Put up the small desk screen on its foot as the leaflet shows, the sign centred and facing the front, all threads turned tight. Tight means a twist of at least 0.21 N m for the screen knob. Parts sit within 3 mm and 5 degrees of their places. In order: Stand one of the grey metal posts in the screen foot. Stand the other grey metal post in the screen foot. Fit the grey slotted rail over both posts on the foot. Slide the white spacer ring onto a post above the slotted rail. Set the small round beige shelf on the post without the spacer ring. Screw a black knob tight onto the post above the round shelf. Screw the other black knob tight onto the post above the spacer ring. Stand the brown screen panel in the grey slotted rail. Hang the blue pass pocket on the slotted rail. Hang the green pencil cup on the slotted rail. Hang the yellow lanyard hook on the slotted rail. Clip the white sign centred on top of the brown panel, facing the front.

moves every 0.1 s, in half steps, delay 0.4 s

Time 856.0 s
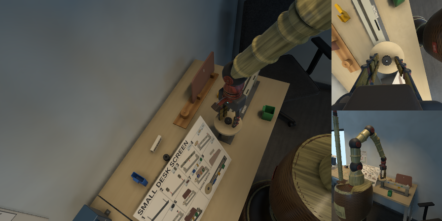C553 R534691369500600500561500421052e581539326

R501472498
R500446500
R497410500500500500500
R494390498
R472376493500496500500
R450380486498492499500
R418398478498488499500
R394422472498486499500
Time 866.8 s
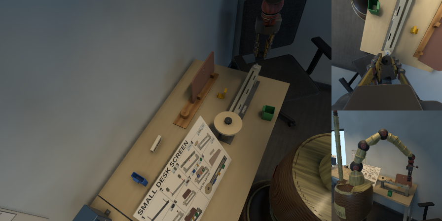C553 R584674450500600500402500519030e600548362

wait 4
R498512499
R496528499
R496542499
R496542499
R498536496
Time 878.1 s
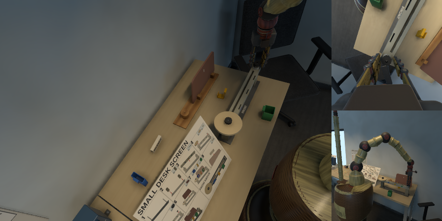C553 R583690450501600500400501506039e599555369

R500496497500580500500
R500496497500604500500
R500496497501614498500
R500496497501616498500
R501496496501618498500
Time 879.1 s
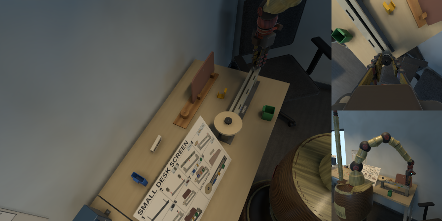C553 R583690450500600499466501594030e598555369

R499496494501618498500
R499496494501618498500
R499496494501618498500
R498496493501618498500
R498496493501618498500
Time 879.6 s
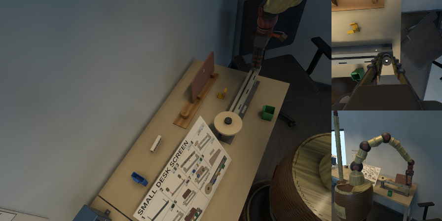C553 R583690450500600499554501584030e599555369

R498496493501618498500
R498496493500618500500
R497496495500618500500
R497496495500618500500
R497496495500616500500
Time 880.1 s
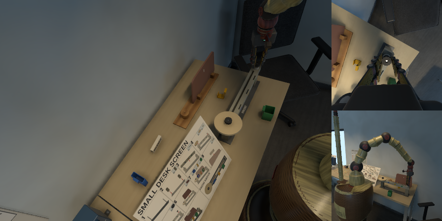C553 R584690450500600500599500487030e599555369

R497496495500616500500
R497496495500618500500
R495496496500618500500
R497496498500618500500
R497496498500618500500
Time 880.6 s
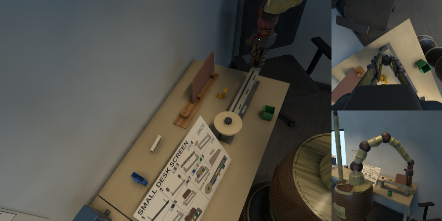C553 R584690450501600500540500408030e599555369

R497496498502614501500
R497496498503594500500
R497496498501570498500
R497496498500540500500
hold
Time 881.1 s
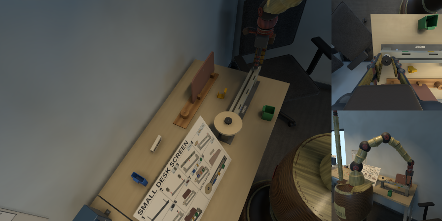C553 R584690450501600499442500418030e598556369

hold
hold
R500496497500500500500
hold
hold
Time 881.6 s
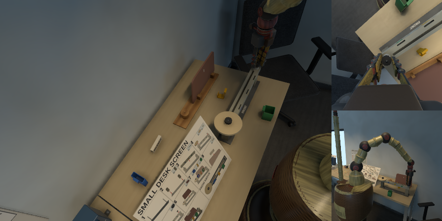C553 R583690450501600499409500459030e598556369

hold
R500496497500500500500
hold
hold
hold
R500496497500500500500
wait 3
R500496497500498500513
R500496497502496501500
R500496497502494501500
hold
R500494497500494500500
R500496497500488500500
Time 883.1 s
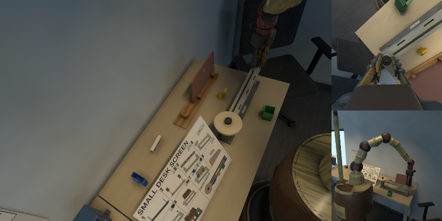C553 R583690450501600499408500460030e598556369

R501496498500470500500
R501498498500450500500
R501496498500420500500
R501496496499398502500
R501496496499386502500
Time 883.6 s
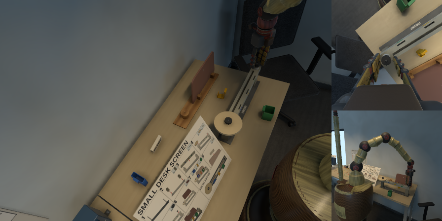C553 R583690450500600499411500454043e598556369

R502496497500382500500
R501496498500382500500
R500496497500382500500
R500496497499382502500
R501496496499382502500
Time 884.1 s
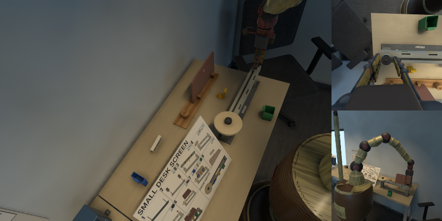C553 R583690450500600499462499407043e599556369

R502496497499382502500
R502496497500384500500
R501496498500384500500
R500496497500382500500
R500496497500382500500
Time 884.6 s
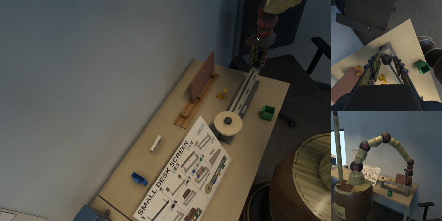C553 R583690450500600499552499414043e599556369

R501496498500382500500
R501496498500382500500
R502498497499382502500
R501496496499384502500
R500496497500384500500
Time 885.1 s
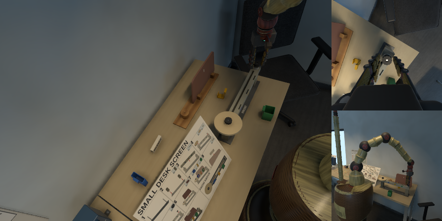C553 R583690450500600500600500510043e599555369

R500496497500382500500
R500496497500382500500
R501496498500382500500
R501496498500382500500
R501496496500382500500
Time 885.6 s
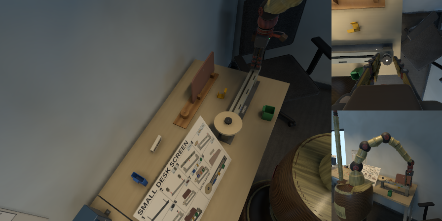C553 R583690450500600499544501590043e599556369

R501496496499382502500
R500496497499384502500
R501498498500388500500
R501496498500404500500
R501496496500428500500
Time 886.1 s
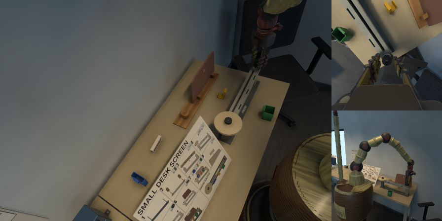C553 R583690450501600499445501584043e598556369

R501496496500460500500
hold
R501496498
hold
hold
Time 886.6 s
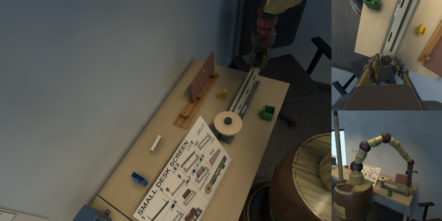C553 R583690450501600499401501512043e599556369

R500496497500502500477
hold
R500496497502502501500
R502496497502502501500
R502496497500506500500
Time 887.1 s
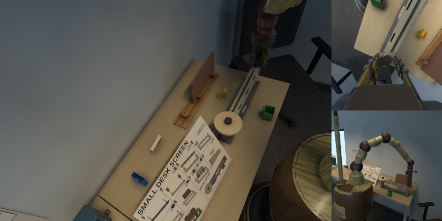C553 R583690450501600499400501505043e598556369

R502496497500512500500
R501496496500530500500
R501496496500552500500
R501496496500580500500
R501496496500602500500
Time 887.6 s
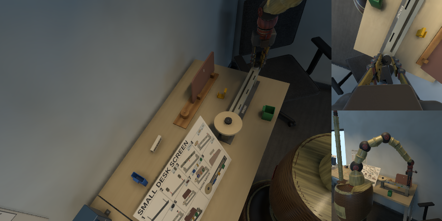C553 R583690450501600499400501509030e599556369

R502496497501614498500
R501496496501618498500
R501496496501618498500
R501496496500618500500
R501496496500618500500
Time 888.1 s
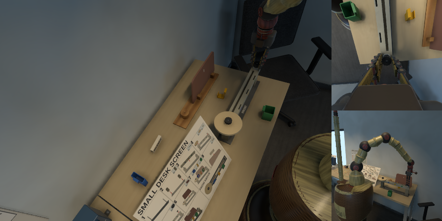C553 R583690450500600499424500565030e599556369

R501496496501618498500
R502496494501618498500
R502496494501618498500
R502496494501618498500
R501496496501618498500
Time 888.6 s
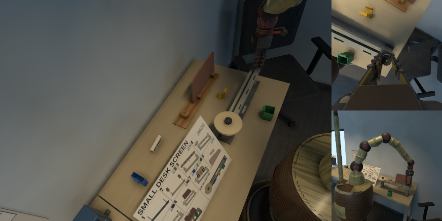C553 R583690450500600499516501599030e599556369

R499496494501618498500
R499496494501618498500
R499496494501618498500
R499496494501618498500
R499496494501618498500
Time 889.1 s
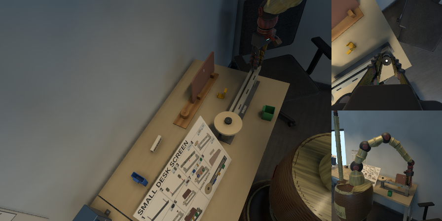C553 R584690450500600499593500537029e599556369

R499496494501618498500
R499496494500618500500
R498496496500618500500
R498496496500618500500
R498496496500618500500
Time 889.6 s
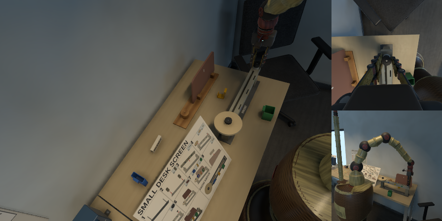C553 R584691450500600500580500440029e599556369

R500496497500618500500
R500496497500618500500
R500496497501618498500
R500496497501614498500
R500496497501596498500
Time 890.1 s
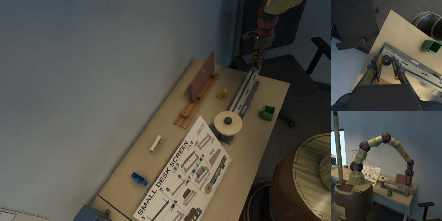C553 R584691450500600500500500400029e599556369

R500496497501572498500
R500496497500540500500
hold
hold
R500494497500498500513
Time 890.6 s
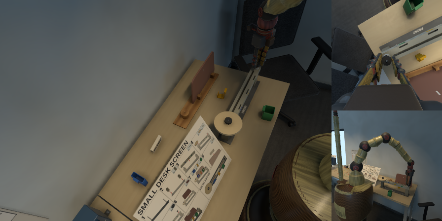C553 R583691450500600499418500443029e599556369

hold
R500494497500498500500
R500494497500496500500
R500494497500494500500
R502494497500488500500
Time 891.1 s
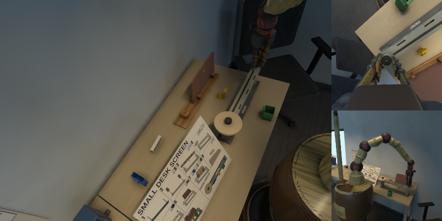C553 R583691450500600499409500458029e599556369

R502496497500472500500
R502498497500450500500
R500498497500420500500
R500498497500396500500
R500496497499386502500
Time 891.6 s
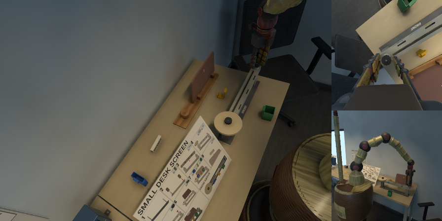C553 R583690450500600499412500453043e599556369

R502496497499384502500
R502496497499382502500
R502496497500382500500
R500496497500382500500
R500496497500382500500
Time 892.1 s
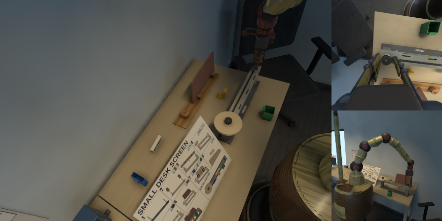C553 R583691450500600499472499404043e598556369

R500496497499382502500
R501496498499384502500
R501496498499384502500
R502496497500382500500
R501496496500382500500
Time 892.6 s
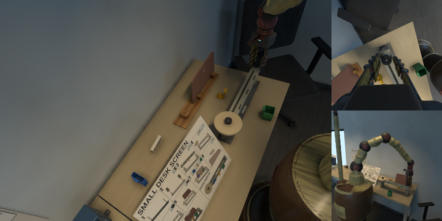C553 R583691450501600500568499426043e598556369

R500496497500382500500
R500496497500382500500
R501496498500384500500
R500496497499384502500
R500496497499382502500
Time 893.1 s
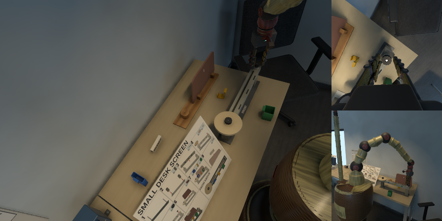C553 R583690450500600499598500519043e599556369

R501496498500382500500
R502496497500382500500
R501496496500384500500
R500496497500384500500
R500496497500382500500
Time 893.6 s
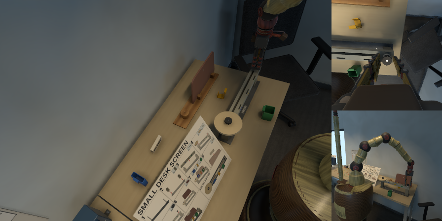C553 R583690450500600499544501590043e599556369

R500496497499382502500
R501498496499382502500
R501496498499386502500
R501496498500406500500
R501496498500430500500
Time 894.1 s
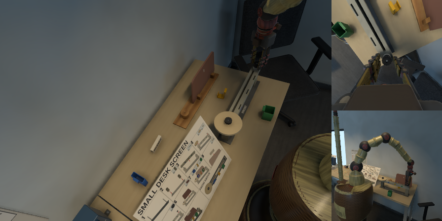C553 R583690450501600500438501578043e598556369

R501496496500460500500
hold
hold
hold
R500496497502502501477
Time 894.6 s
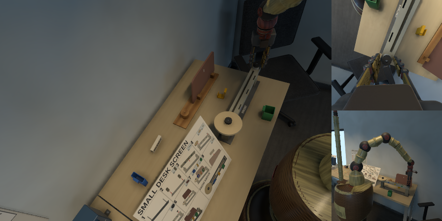C553 R583691450501600499400501509043e599556369

hold
R500496497500502500500
R502498497500504500500
R501498498500506500500
R501496498500512500500
R501496498500528500500
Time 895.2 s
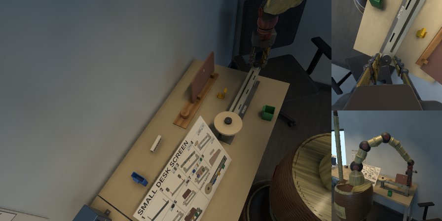C553 R583690450500600500400500507041e599556369

R502496497500550500500
R502496497501580498500
R502496497501604498500
R502496497501616498500
R502496497501618498500
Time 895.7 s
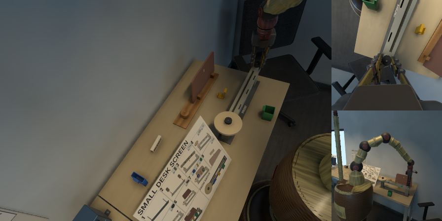C553 R583690450500600499402500521030e599556369

R502496497501618498500
R501496496501618498500
R501496496501618498500
R502496494501618498500
R502496494501618498500
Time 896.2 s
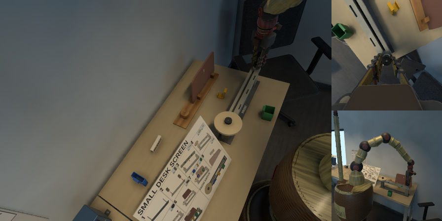C553 R583691450500600499448501586030e599556369

R502496494501618498500
R502496494501618498500
R502496494501618498500
R501496493501618498500
R501496493501618498500
